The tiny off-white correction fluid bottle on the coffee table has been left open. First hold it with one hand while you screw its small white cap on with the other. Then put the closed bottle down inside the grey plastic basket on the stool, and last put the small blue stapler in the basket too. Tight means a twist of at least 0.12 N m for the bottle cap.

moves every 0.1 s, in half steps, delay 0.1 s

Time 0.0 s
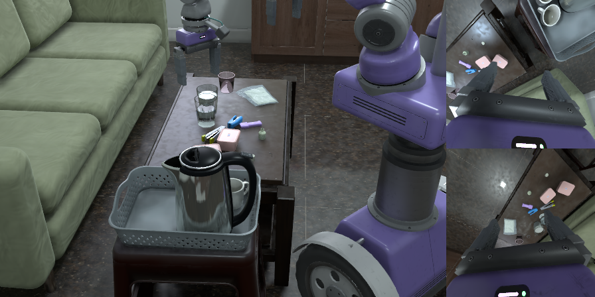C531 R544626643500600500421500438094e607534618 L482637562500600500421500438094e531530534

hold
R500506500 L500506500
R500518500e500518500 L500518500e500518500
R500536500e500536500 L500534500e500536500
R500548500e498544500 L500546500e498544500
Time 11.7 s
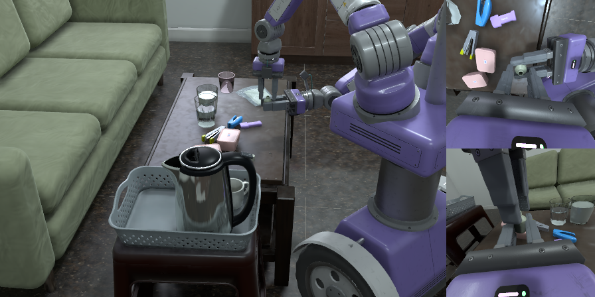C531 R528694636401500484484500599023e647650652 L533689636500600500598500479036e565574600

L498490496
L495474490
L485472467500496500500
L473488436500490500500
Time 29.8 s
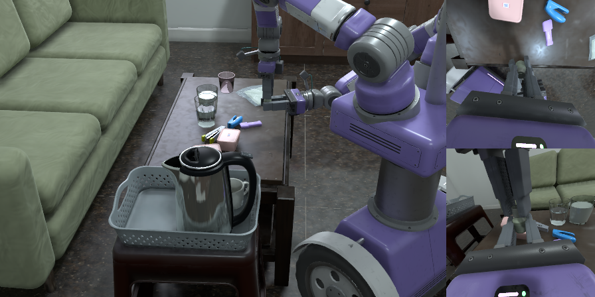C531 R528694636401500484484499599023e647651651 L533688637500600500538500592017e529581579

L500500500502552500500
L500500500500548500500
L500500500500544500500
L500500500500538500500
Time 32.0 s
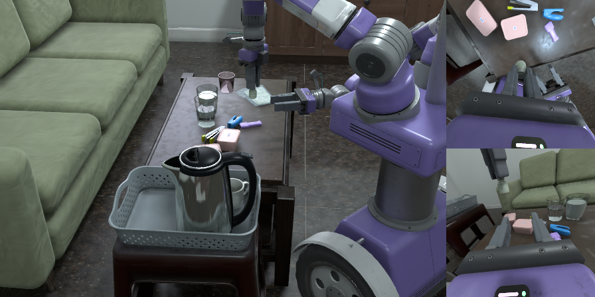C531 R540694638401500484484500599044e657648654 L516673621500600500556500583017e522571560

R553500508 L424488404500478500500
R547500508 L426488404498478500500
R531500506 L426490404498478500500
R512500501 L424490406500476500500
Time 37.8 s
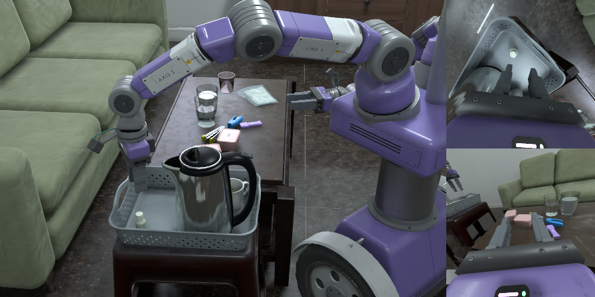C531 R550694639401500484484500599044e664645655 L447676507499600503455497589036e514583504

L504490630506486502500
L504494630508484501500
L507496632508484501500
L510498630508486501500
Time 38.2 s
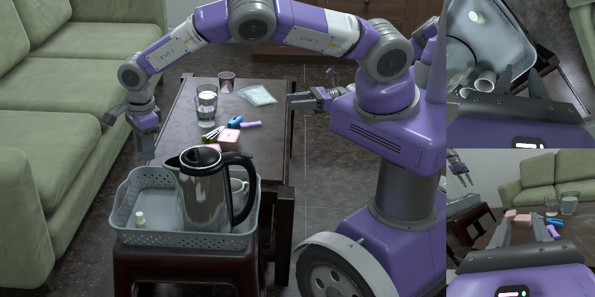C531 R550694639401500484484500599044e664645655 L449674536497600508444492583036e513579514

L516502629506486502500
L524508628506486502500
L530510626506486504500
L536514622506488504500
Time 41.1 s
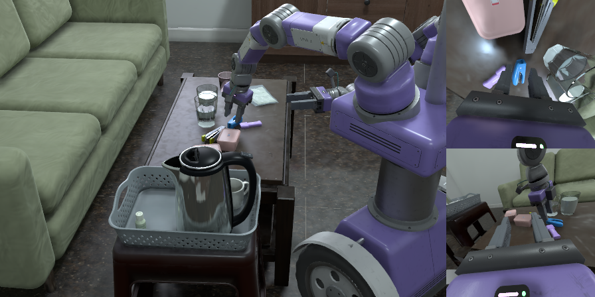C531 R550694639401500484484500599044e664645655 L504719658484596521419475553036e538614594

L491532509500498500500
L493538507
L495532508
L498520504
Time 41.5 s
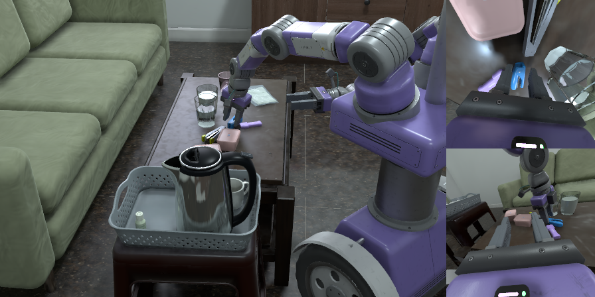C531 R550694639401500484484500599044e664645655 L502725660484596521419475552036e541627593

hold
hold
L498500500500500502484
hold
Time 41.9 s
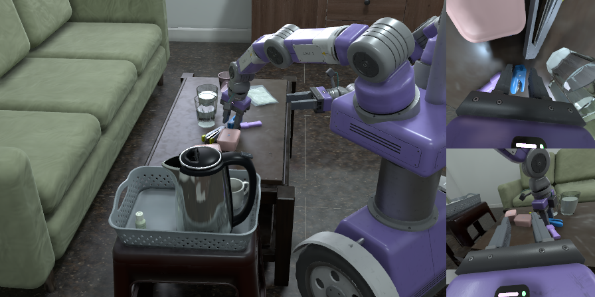C531 R550694639401500484484500599044e664645655 L502727660483596521419475552036e541628593

hold
hold
hold
hold
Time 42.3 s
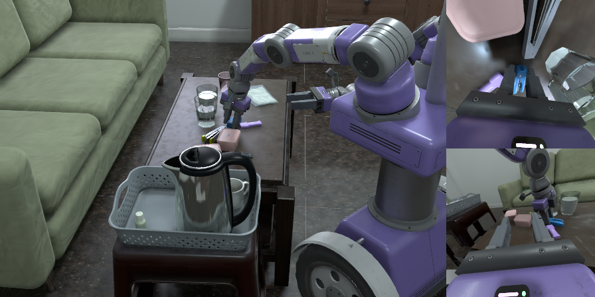C531 R551694639401500484484500599044e664645655 L502726661483596521419474552025e541628593

hold
L502502500500500498492
hold
hold
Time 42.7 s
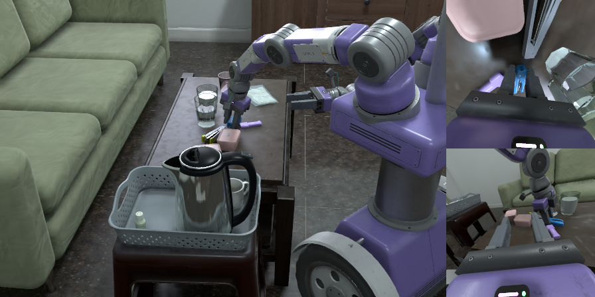C531 R550694639401500484484500599044e664645655 L502726661483596521419474552025e541628593

L502480498500500500504
L504452496500498500500
L504420494
L505406488498498498500
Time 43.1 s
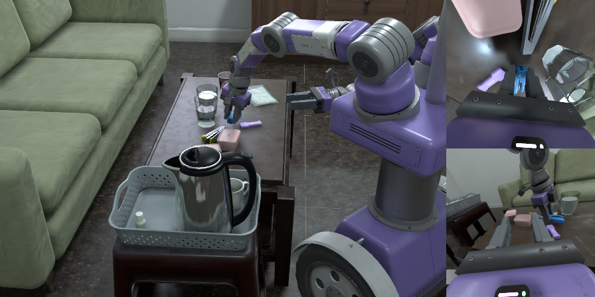C531 R550694639401500484484500599044e664645655 L503717660483596521418474551025e538614594

L498402472498498496500
L490408453498496496500
L480422427498494494500
L470436404496494494500
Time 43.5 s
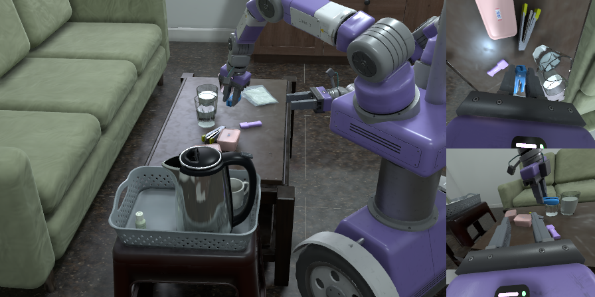C531 R551694639401500484484500599044e664645655 L501697649485597519416477549025e533590587

L461446391496494494500
L459452389498494494500
L459454389498494494500
L461456389496496494500
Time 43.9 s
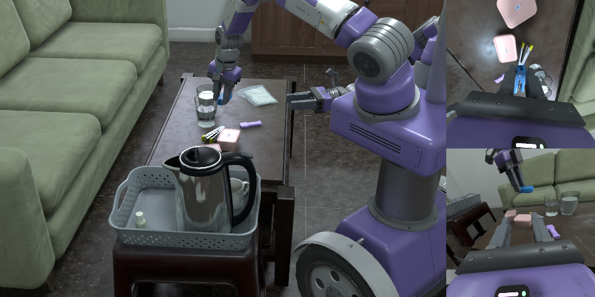C531 R550694639401500483483500599044e664645655 L492685625488598517413481546025e526574571

L461456387496496494500
L459458387498494496500
L461462387498494494500
L461468387498494494500
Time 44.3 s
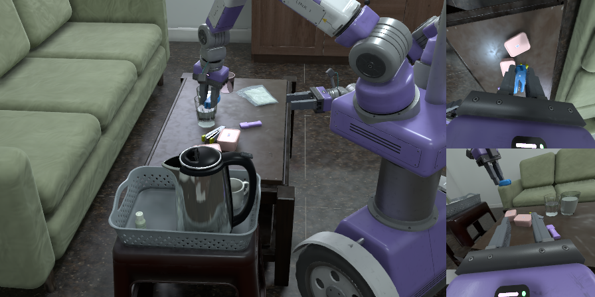C531 R550694639401500483483500599044e664645655 L483676600491599514411485543025e522564551

L459474385498494494500
L459478383498494494500
L459482383498494494500
L459486383498494494500
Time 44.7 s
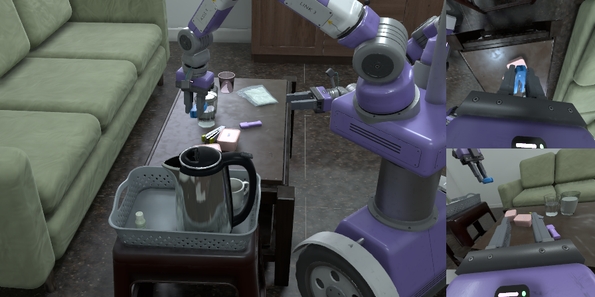C531 R550694639401500484484500599044e664645655 L474671574494599512408490539025e521561534

L459492383498494494500
L459498383498494496500
L459500383498492496500
L458502381498492494500
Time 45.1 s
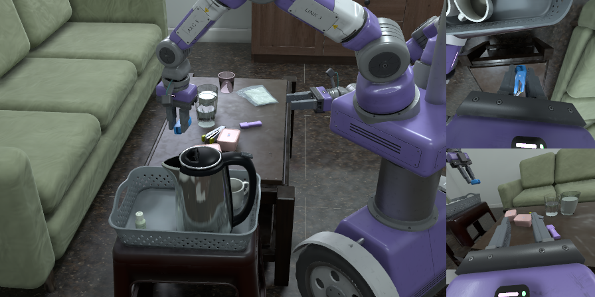C531 R550694639401500484484500599044e664645655 L465670547498599510406494534025e520563520

L458504381498494494500
L459506385498494496500
L464512401498494496500
L471522418498496496500
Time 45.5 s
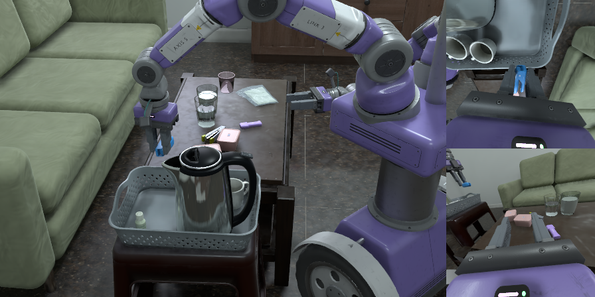C531 R551694639401500484484500599044e664645655 L456671523501600509404499530025e517571511

L479528439
L485528459
L492518481
L498506494
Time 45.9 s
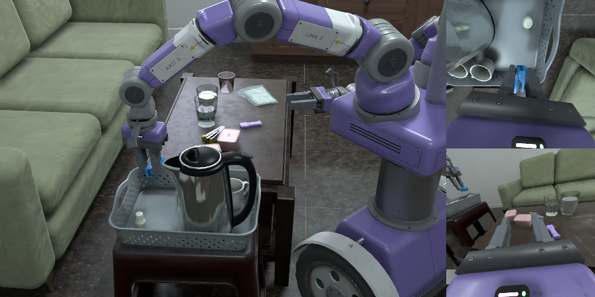C531 R550694639401500484484500599044e664645655 L453677513502600509404500529025e515578507

hold
hold
hold
L500520500
L500544500
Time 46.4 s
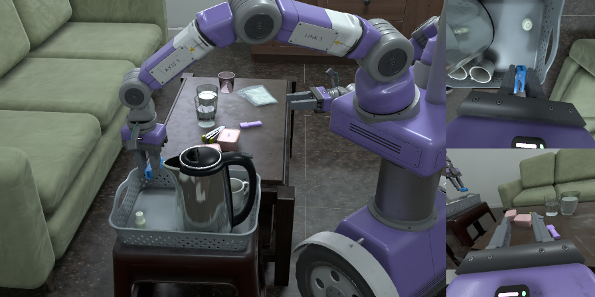C531 R551694639401500484484500599044e664645655 L453678513502600508404499529025e514579507

L500566498
L498574498
L498570498
L500560498
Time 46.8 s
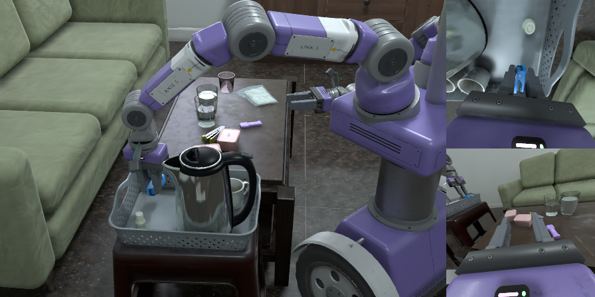C531 R550694639401500484484500599044e664645655 L452694513502600508404500529025e511590507

L500544500
L500530500
L500524500
L500520500
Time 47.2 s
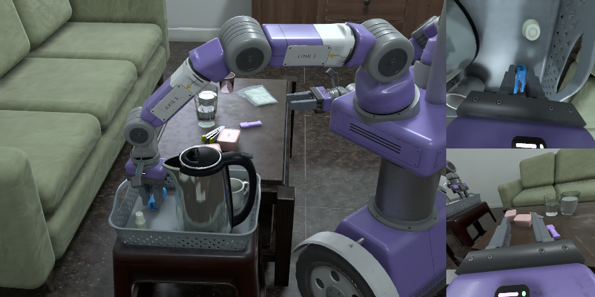C531 R550694639401500484484500599044e664645655 L453701513502600508404500529025e510595508

L500514500
hold
hold
L500502500
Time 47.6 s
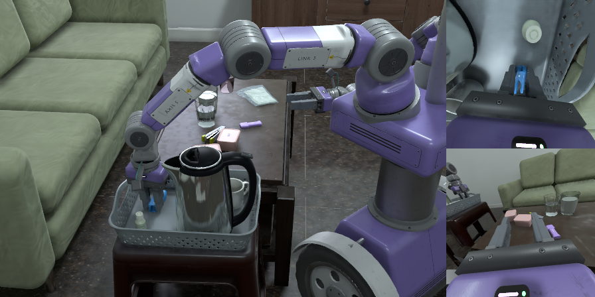C531 R550694639401500484484500599044e664645655 L453703512502600508404500529024e510598508

hold
hold
hold
L500500500
hold
hold
hold
L500500500500500500520
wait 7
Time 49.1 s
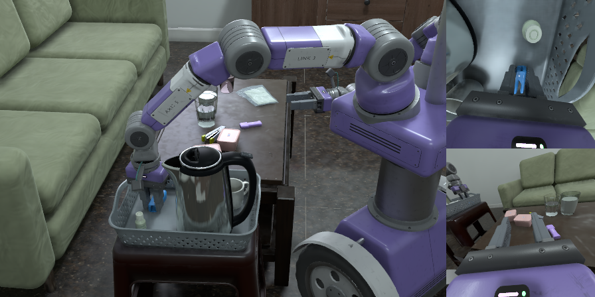C531 R550694639401500484484500599044e664645655 L453703512502600508404500529033e510597508

hold
hold
hold
L500488500
L500466500
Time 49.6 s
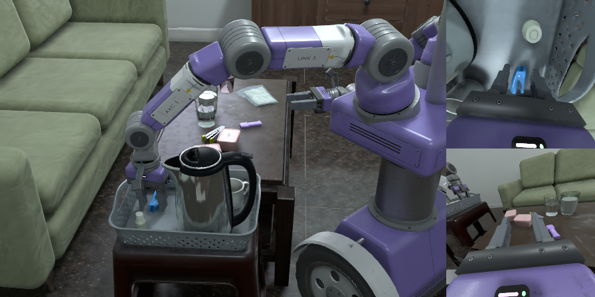C531 R550694639401500484484500599044e664645655 L453703512502600508404500529044e510596508

L500442506
L501424512
L502418530500500498500
L506418552
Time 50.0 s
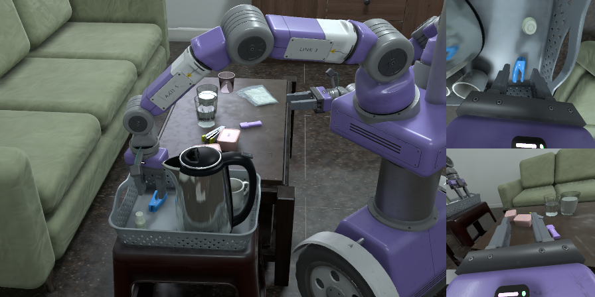C531 R550694639401500484484500599044e664645655 L453689514502600508404499529044e512584509

L509420565
L508422570
L507434562
L506452546
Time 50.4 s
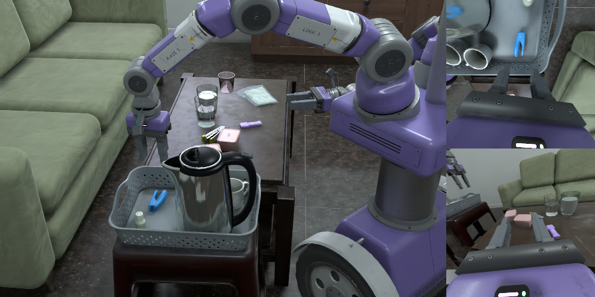C531 R550694639401500484484500599044e664645655 L454673527502600508404500529044e515574514

L504472528
hold
hold
hold
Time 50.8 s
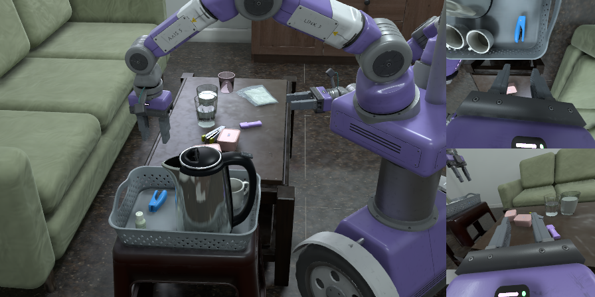C531 R550694639401500484484500599044e664645655 L455666534503600508404500529044e517569517

L500500500
hold
hold
hold
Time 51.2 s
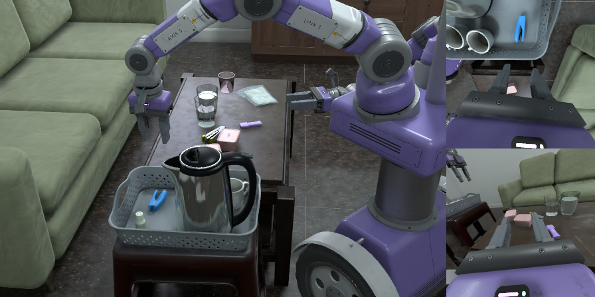C531 R550694639401500484484500599044e664645655 L455666534503600508404500529044e517569517

hold
hold
hold
hold
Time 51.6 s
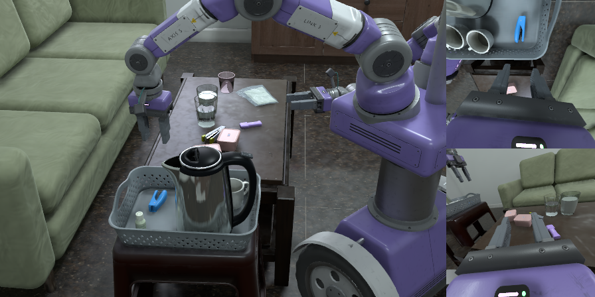C531 R550694639401500484484500599044e664645655 L455666534503600508404500529044e517569517

done
